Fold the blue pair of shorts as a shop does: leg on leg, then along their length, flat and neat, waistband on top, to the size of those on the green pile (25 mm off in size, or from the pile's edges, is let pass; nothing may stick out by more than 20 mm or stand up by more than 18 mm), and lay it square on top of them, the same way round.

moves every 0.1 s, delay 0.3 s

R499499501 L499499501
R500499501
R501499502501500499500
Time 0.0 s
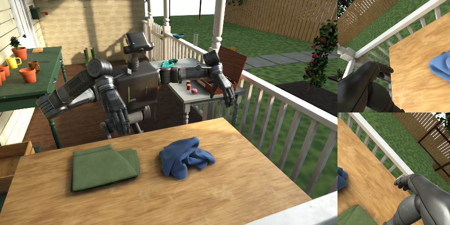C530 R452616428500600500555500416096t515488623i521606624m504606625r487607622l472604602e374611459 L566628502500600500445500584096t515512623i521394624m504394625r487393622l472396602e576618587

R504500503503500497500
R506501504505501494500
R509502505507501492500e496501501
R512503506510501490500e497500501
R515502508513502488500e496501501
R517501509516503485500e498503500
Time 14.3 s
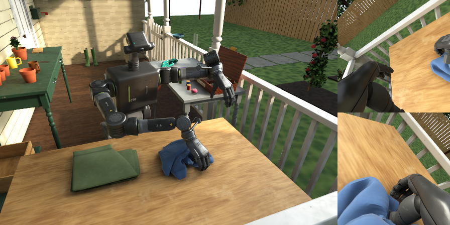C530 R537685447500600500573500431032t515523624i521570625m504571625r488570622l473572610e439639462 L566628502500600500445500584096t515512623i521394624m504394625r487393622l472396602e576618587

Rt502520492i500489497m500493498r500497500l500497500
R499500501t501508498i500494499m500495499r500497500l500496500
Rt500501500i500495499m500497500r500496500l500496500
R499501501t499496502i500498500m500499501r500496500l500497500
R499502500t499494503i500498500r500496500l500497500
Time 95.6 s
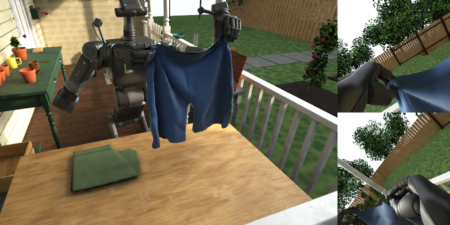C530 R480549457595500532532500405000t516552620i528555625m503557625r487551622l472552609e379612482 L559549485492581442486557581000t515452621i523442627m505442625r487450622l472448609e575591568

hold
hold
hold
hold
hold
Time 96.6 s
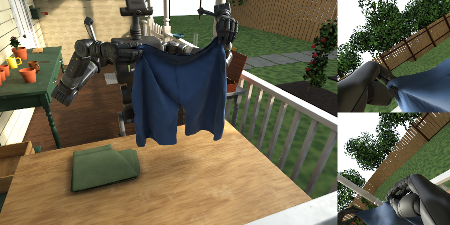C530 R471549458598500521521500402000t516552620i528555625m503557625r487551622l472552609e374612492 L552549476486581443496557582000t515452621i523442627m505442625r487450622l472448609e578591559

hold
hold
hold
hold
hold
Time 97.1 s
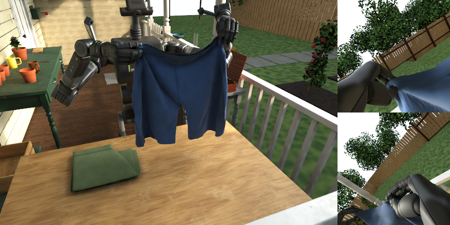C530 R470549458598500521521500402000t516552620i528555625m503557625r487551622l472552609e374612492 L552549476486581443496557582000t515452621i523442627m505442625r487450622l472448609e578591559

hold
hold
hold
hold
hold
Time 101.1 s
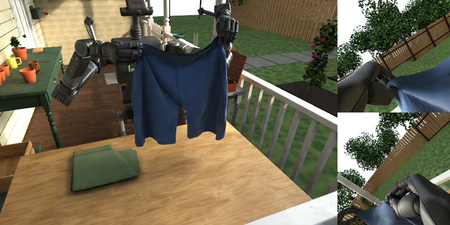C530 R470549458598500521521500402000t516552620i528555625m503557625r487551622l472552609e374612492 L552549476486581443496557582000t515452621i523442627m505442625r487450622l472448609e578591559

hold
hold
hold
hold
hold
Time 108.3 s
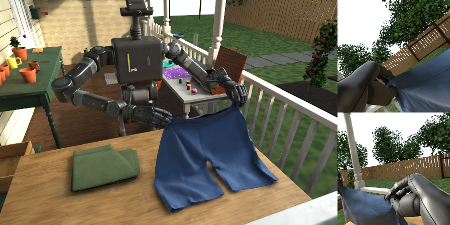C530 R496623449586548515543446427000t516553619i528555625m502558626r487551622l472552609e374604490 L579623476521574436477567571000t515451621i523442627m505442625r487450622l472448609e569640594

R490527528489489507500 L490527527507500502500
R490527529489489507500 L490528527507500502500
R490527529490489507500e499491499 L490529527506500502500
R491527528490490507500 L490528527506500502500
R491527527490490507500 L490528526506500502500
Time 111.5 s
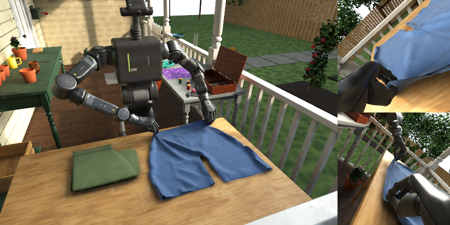C530 R477682509534594508592466521000t515554619i528555625m502558626r487551622l472552609e376602488 L560682534507598480470521593000t514451621i523442627m505442626r487450622l472448609e555637645

R502501500 L503501502497500499500
R502501500 L504501502497500499500
R502502501 L504502502496500499500
R502502501 L504502503496500498500
R502502500 L505502503496500498500
R502501500 L505501503496500498500
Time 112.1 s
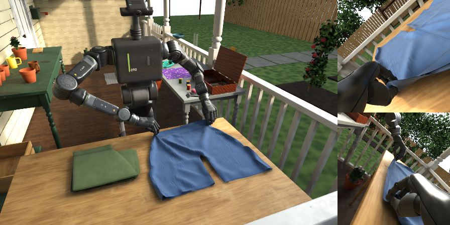C530 R478683510534594508592465521000t515554619i528555625m502558626r487551622l472552609e377603488 L561683535507597477470524592000t514451621i523442627m505442626r487450622l472448609e553636647

R502501500 L505502503496500499500
R502501500 L504501502497500499500
R501501500 L503501502498500499500
hold
hold
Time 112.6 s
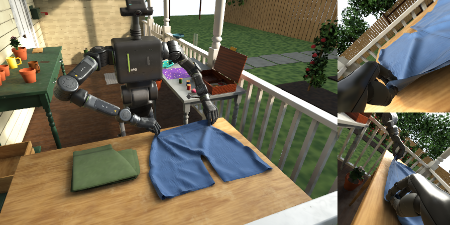C530 R480684510534594508592465521000t515554619i528555625m502559626r487551622l472552609e379604488 L564684536510595469471533590000t515451621i523442627m505442626r487450622l472448609e549636651

L500499499
hold
Lt505475485i496524489r500499500l500499500
L501499498t503487494i497517494m500508497r500497500l500497500
L501499497t501505502i498505498m500502499r500493500l499494500
L501499496t501513504i498501499m499500500r500492500l500494500
L501498496t501516503i497499498m500498499r500492500l500493500
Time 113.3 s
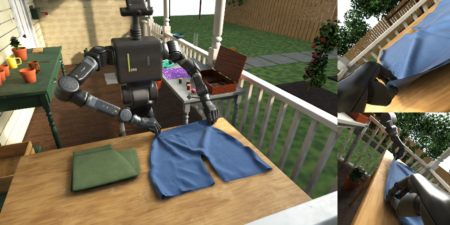C530 R480684510534594508592465521000t515554619i528555625m502559626r487551622l472552609e379605488 L564684536510594467471534590000t514451621i523442627m505442625r487450622l472448609e548636651

L501498496t500515502i498497499m500496500l500494500
L501498496t500508501m500497500r500497500l500495500
L500498496t500504500i500495500m500496500r500496500l500495500
Lt500502500i501495500m500496500r500495500l500495500
L499498498t500502499i501495500m500495500r500494500l500495500
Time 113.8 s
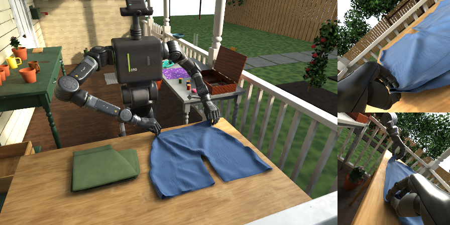C530 R480684510534594508592466521000t515554619i528555625m502559626r487551622l472552609e379605488 L565684535510594468471534590014t515469625i520440625m504440625r487440621l472438609e549637650

L500498499t500502500m500496500
L500498499501500500500t500504500i500495500m500495500r500495500l500495500
Lt500504500m500496500
L500498499501500500500t500506500i500494500m500495500r500495500l500494500
Lt500503500i500497500r500497500l500497500
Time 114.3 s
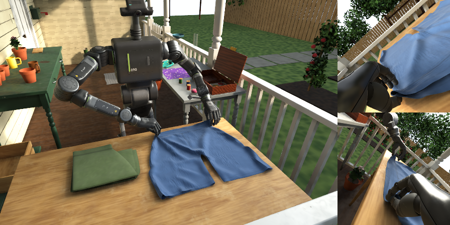C530 R480684510534594508592466521000t515554619i528555625m502559626r487551622l472552609e379605488 L565683534510594468471534590023t515472624i521434625m504434625r487433621l472432609e550637649

L500498500501500501500t500505500i500495500m500495500r500495500l500495500
L500498500
L501497500501500500500t500506500i500494500m500494500r500494500l500494500
L501495500502500500500t500504500i500497500m500497500r500497500l500497500
L501491499503502501500t500506500i500495500m500495500r500495500l501495500
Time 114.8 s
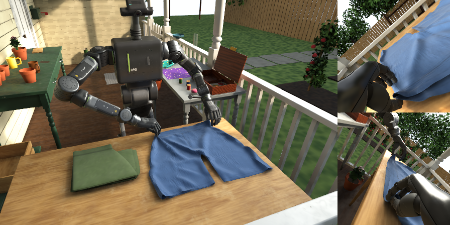C530 R480684510534594508592466521000t515554619i528555625m502559626r487551622l472552609e379605488 L566683534510595469471532590038t515479624i521427625m504427625r487426622l472424609e551636649

L503482498504503501500t500503500r500497500
L505469498506504501500t500505500i500495500m500495500r500495500l501496500
L505462497506505502500l500497500
L503462495506507501500t500504500i500497500m500497500r500496500l500497500
L502467493505507499500t500502500r500499500
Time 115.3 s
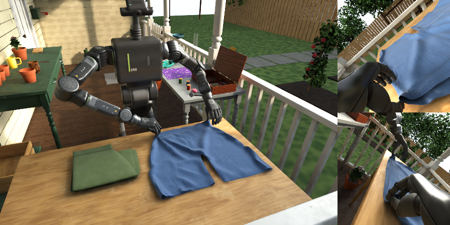C530 R480684510534594508592466521000t515554619i528555625m502559626r487551622l472552609e379605488 L567678534508596474473528592051t515486624i521420625m504420625r487420622l473417609e560628647

L501469491503507498500
L500471488502507497500t500499500i500501500m500501500r500501500l500501500
L499473485502507497500i500501500m500501500
L499474482503507497500t501497500i500502500r500501500l500501500e521473478
L499474479503507497500t500499500i500501500e522468474
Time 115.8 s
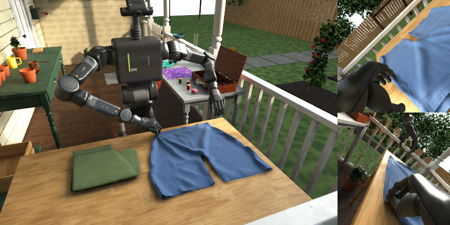C530 R480684510534594508592466521000t515554619i528555625m502559626r487551622l472552609e379605488 L569660531506598481484520597058t515490624i521417625m504417625r487416622l473414609e574612641

L498474476502508497500t500498500i500501500m500501500r500501500l500501500
L497476474502508497500t500499500
L496477471502507497500t500498500i500501500r500502500l500501500
L495478469502507497500t500499500m500501500r500501500
L494479466502507497500t500498500i500501500r500501500l500501500
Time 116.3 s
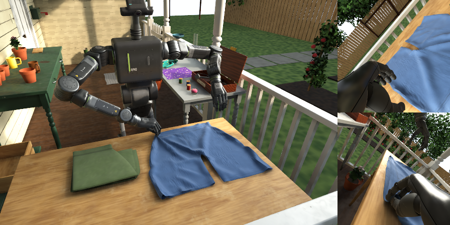C530 R480684510534594508592466521000t515554619i528555625m502559626r487551622l472552609e379604488 L568647521509598484499516599055t515488624i521418625m504418625r487417622l473416609e584596627

L494480464502507497500t500494500i500504500m500502500r500501500
L493482462502507497500t500499500i500501500m500501500l500501500e500459454
L493484462502507497500t500501500m500501500r500501500
L493487466502506497500i500499500m500501500r500501500l500501500
L494489473501505498500
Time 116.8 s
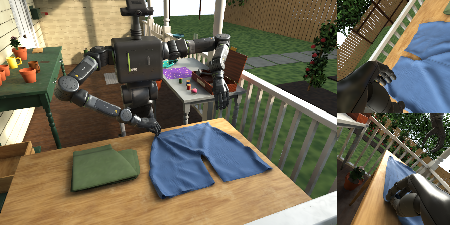C530 R480684510534594508592466521000t515554619i528555625m502559626r487551622l472552609e379604488 L566637504513598487512512599048t515484624i521421625m504419625r487419622l473417609e587571604

L495494483500503499500
L497496493
hold
hold
hold
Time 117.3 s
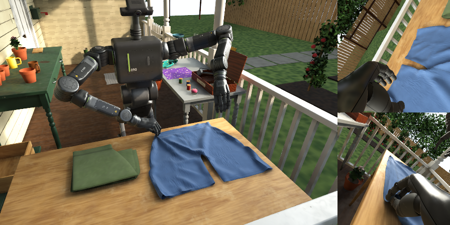C530 R480685510534594508592466521000t515554619i528555625m502559626r487551622l472552609e379604488 L563632490515598488521508597050t515486624i521420625m504420625r487420622l473418609e584562590

hold
hold
L499499501
L499499502
hold
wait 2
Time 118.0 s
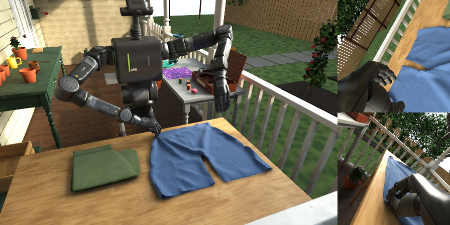C530 R480685510534594508592466521000t515554619i528555625m502559626r487551622l472552609e379604488 L563632490515598488521509597050t515486624i521420625m504420625r487420622l473418609e584562590

L502498498500497500500i500501500
L506497494500494501500i500500501r500501500l500501500
L510495490500490502500t500495500i500502500m500501500
L514495487501487503500t500498500i500502500m500502500r500502500l500502500
L517494484501484503500t500494499i500504499
L518494483501483503500t500499500i500502500m500502500r500502500l500502500
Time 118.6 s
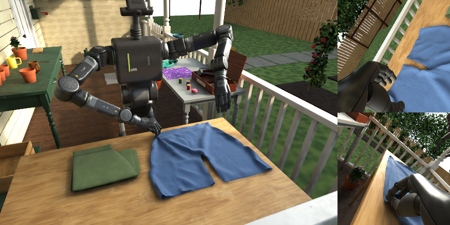C530 R480684510534594508592466521000t515554619i528555625m502559626r487551622l472552609e379604488 L565631489515598489515509598050t515486624i521421626m504420625r487420622l473419609e584561588

L518493483500482503500t500497500
L518493484500482503500t500501500i500501500m500502500r500502500l500502500
L518493484500483503500t500497500i500502500
L519494484500483503500t500501500m500502500r500502500l500502500
L519494484501482503500t500496500m500501500
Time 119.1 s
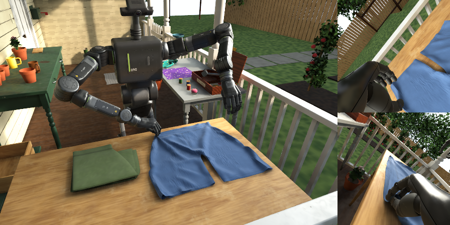C530 R480685510534594508592466521000t515554619i528555625m502559626r487551622l472552609e379604488 L574629480511599494485507599042t515481624i521424625m504423625r488423622l473421609e581558579

L518493484501483503500t499500500i500501500m500502500r500502500l500502500
L519493484500483503500t500496500i500502500m500501500l500501500
L519494484500483503500t500501500m500502500r500502500l500501500
L518494484500483503500t500497500m500501500l500501500
L516494486500485503500t500501500
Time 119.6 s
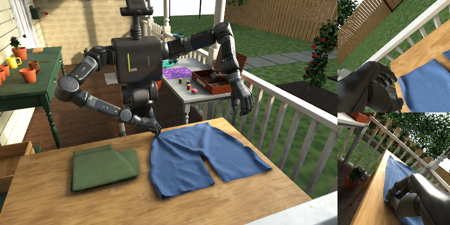C530 R480685510534594508592466521000t515554619i528555625m502559626r487551622l472552609e379604488 L584627471506600499456504589038t515479624i521426625m504426625r488425622l473424609e576556569

L512495489500488502500m500501500
L508496493500492501500
L503497497500496501500
hold
hold
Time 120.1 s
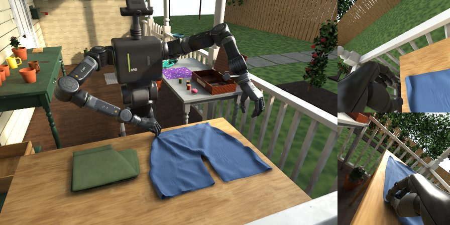C530 R480685510534594508592466521000t515554619i528555625m502559626r487551622l472552609e379605488 L592625464501600500434500575036t515478624i521428625m504427625r488427622l473425609e571557559

L499498501500500499500
hold
hold
hold
L499501501
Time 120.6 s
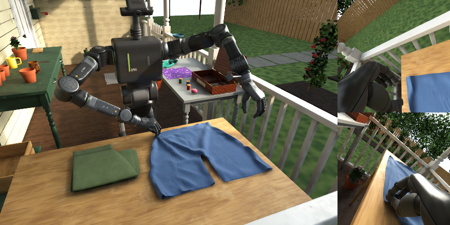C530 R480684510534594508592466521000t515554619i528555625m502559626r487551622l472552609e379605488 L593624463500600500432500573036t515479624i521428625m504428625r488427622l473425609e571557559

R500498501e501500498 L499503501e501506499
Re500501497 L499507501e500509499
Re499502497 L499509500e500510498
Re499501497 L499511500e500511498
R499498500e499502496 L499513500e501513499
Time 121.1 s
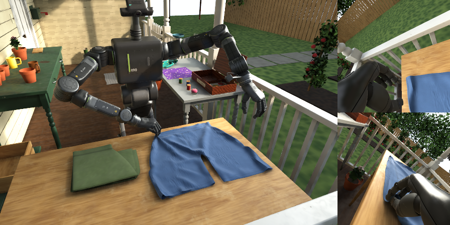C530 R480684510534594508592466521000t515554619i528555625m502559626r487550622l472552609e379605488 L593626463500600500432500573036t515479624i521428625m504428625r488427622l473425609e571559559

Re498503495 L499517501e501517499
R499498500e498503495 L499517501e501518499
Re498503494 L499519501e502519499
Re499503494 L499520501500500500500e502520499
Re499504494 L499522501e503521498
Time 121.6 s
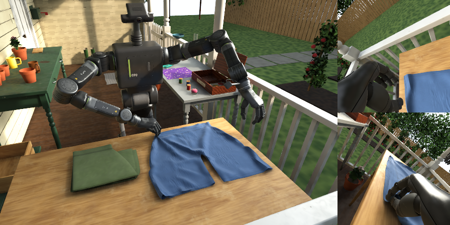C530 R480684510534594508592466521000t515554619i528555625m502559626r487550622l472552609e378607486 L593635463500600500432500573036t515479624i521428625m504428625r488427622l473425609e572566558

Re499504495 L500521501e503521499
Re499504495 L499521501e504521499
Re499504495 L499520501e504521499
Re500503495 L499519500e503520498
Re500503495 L499518500e503519498
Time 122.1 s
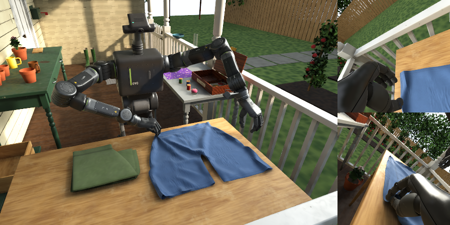C530 R480684510534594508592466521000t515554619i528555625m502559626r487550622l472552609e377609484 L593646463500600500432500573036t515479624i521428625m504428625r488427622l473425609e573575558

R499499501e500503496 L499516501e503517499
R499500501e500502497 L499513502e503514500
Re501502497 L499510501e503512499
Re501502498 L498508501e502510499
L498506501e501507499
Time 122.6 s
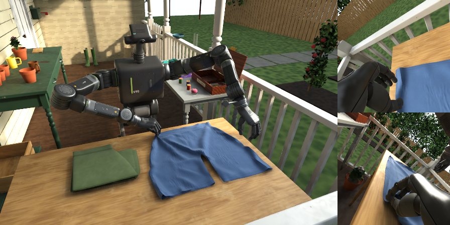C530 R480684510534594508592466521000t515554619i528555625m502559626r487550622l472552609e376611481 L593656463500600500432500573036t515479624i521428625m504428625r488427622l473425609e575586558

R499500500 L499503501
L499500501
L499499501
hold
hold
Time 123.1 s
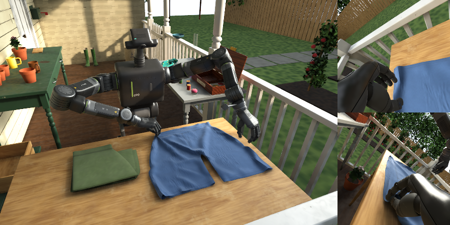C530 R480684510534594508592466521000t515554619i528555625m502559626r487550622l472552609e376612480 L593659463500600500432500573036t515479624i521428625m504428625r488427622l473425609e576588558

hold
L499499501
L498500503
L498500506
L497501509
L496501511499500501500
L494502513499501502500e507504513
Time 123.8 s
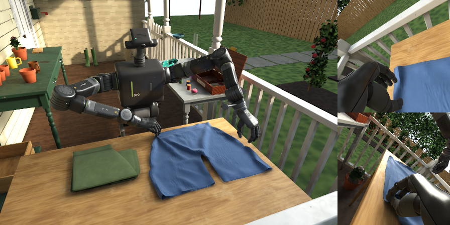C530 R480684510534594508592466521000t515554619i528555625m502559626r487550622l472552609e376612480 L592659464500600500432500573036t515479624i521428625m504428625r488427622l473425609e576588558

L493502515e508505515
L491503518499501501500e508504518
L490501520498501502500e508503521
R499499501 L489501522498501502500e509505525
L489499525497501502500
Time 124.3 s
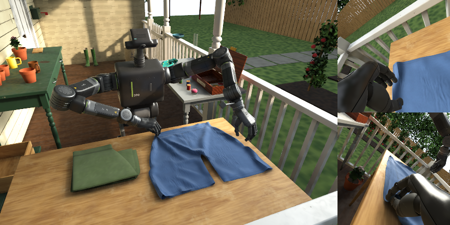C530 R480685510534594508592466521000t515554619i528555625m502559626r487550622l472552609e376612480 L590661470498600499433499574036t515479624i521428625m504428625r488427622l473425609e580589566

L492495528494500502500
L499489529492498502500
L510485527491495502500e508513542
L521483524490493502500e505513538
L531482521490491502500e504516536
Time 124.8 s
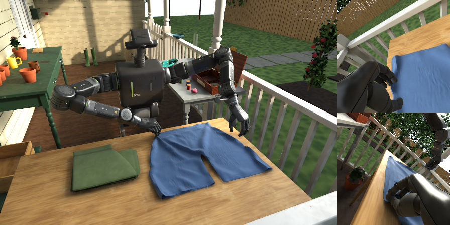C530 R480684510534594508592465521000t515554619i528555625m502559626r487550622l472552609e376612480 L586660482495600492433503575036t515479624i521428625m504428625r488427622l473425609e585594583

L537482520490489502500e503518533
L540484520490488503500e501517529
L541487520490488504500e501520526
L539490519490488504500e501524523
L536494517490489505500e501527520
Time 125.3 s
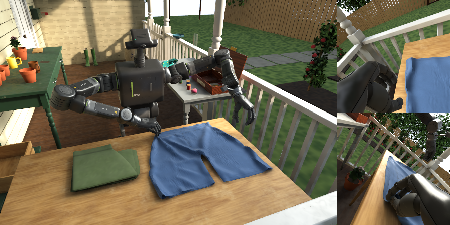C530 R480684510534594508592466521000t515554619i528555625m502559626r487550622l472552609e376612480 L601652493493596473422512562036t515479624i521428625m504428625r488427622l473425609e588602602

L532499514490490506500e501529515
L527502510490491506500e501532510
L522505505491492507500e502533504
L516507499491494507500e502532498
Re501501500 L512509493491496508500e502530494
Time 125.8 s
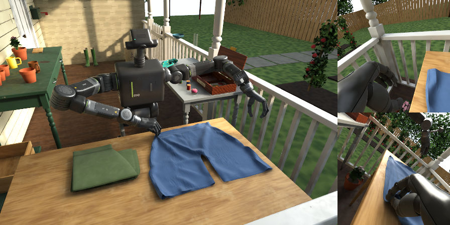C530 R480684510534594508592466521000t515554619i528555625m502559626r487550622l472552609e376612480 L620649500491589454411513543036t515479624i521428625m504428625r488427622l473425609e589617611

L508509488492497508500e502527489
L504509485493498509500e502520487
L502510485494498509500e502512487
L502510487496498510500e502506488
L503512489498498510500e502504487
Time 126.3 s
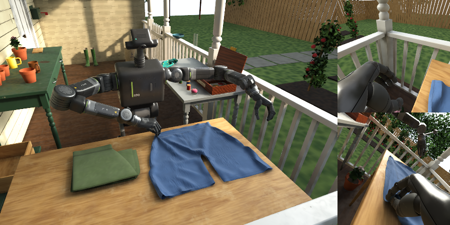C530 R480684510534594508592466521000t515554619i528555625m502559626r487550622l472552609e376612480 L627654496483579441406505534036t515479624i521428625m504428625r488427622l473425609e590631608

L504515489500498508500e502504486
L503518486503499506500e502506480
L499520481506500504500e502508473
L494519474508502501500e502508466
L489517468510505498500e501506459
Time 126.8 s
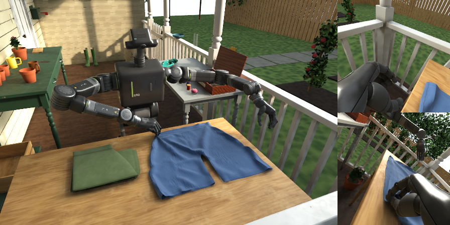C530 R480685510534594508592466521000t515554619i528555625m502559626r487550622l472552609e376612480 L629661489472573437405490531036t515479624i521428625m504428625r488427622l473425609e591634599

L485511465511507496500e499504456
L482504463512508494500e496500453
L479499463513508491500e494496451
L479493465514508490500e491492452
L479490469514507489500e490489455
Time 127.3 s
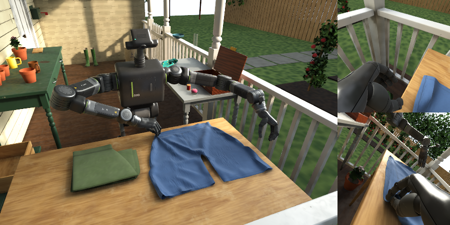C530 R480685510534594508592466521000t515554619i528555625m502559626r487550622l472552609e376612480 L624670474469582453408486536036t515479624i521428625m504428625r488427622l473425609e590637579

L479487473513507489500
L480486477512506489500
L482486481511506490500
L483487485510505491500
L484487488509504491500
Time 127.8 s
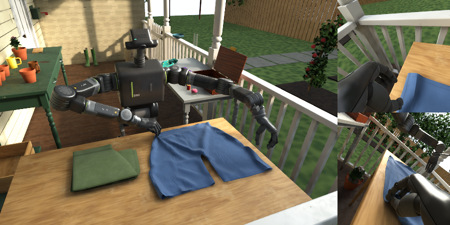C530 R480685510534594508592466521000t515554619i528555625m502559626r487550622l472552609e376612480 L614667459481595477412493546036t515479624i521428625m504428625r488427622l473425609e584632557

L486489491508503492500
L488490493507502494500e489497481
L490492495506501495500
L492493496504501496500
L495494498502501498500
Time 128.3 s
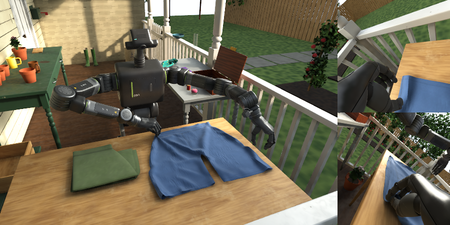C530 R480684510534594508592466521000t515554619i528555625m502559626r487550622l472552609e376612480 L607662453495600495415499552036t515479624i521428625m504428625r488427622l473425609e578627545

L497496500501501499500
hold
hold
hold
L501500500500502500500
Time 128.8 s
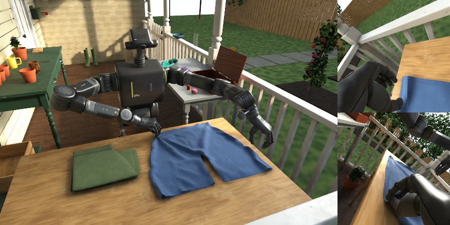C530 R480684510534594508592465521000t515554619i528555625m502559626r487550622l472552609e376612480 L604659451500600500415500553036t515479624i521428625m504428625r488427622l473425609e576626542

L504501500500506500500
L507503499500510500500
L509505499500513500500
L511508499499515500500
L511511499499517500500
L510514499500517500500
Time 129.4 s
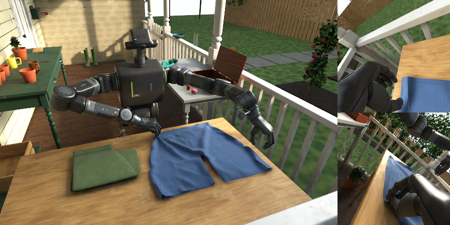C530 R480684510534594508592465521000t515554619i528555625m502559626r487550622l472552609e376612480 L606661451500600501421500562036t515479624i521428625m504428625r488427622l473425609e577627543

L508514499500517499500
L506516499500517499500
L506517500499517500500
L504518500499515500500
L503520500500512500500
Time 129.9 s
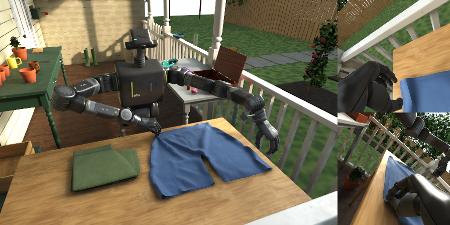C530 R480684510534594508592466521000t515554619i528555625m502559626r487550622l472552609e376612480 L612668450500600500443500582036t515479624i521428625m504428625r488427622l473425609e578631545

L502521500
L502522500500502500500
L500518500
L499513500
L499505501
